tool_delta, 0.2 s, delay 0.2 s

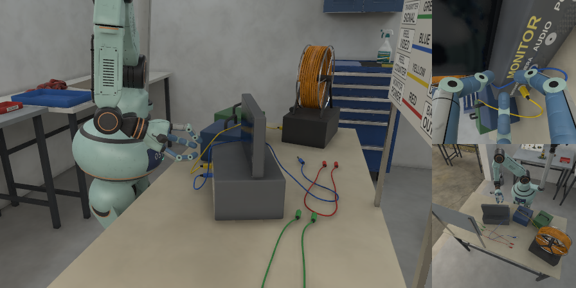R -64 349 942, 89 40 22, -44 87 23, 32, tips 0 -23 147, 21 12 147, -21 12 147. Base. Camera 493, 0 34 94, 100 0 0

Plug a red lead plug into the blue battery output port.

R471406514479491480501t500500500i500501500m500499500 B500500500
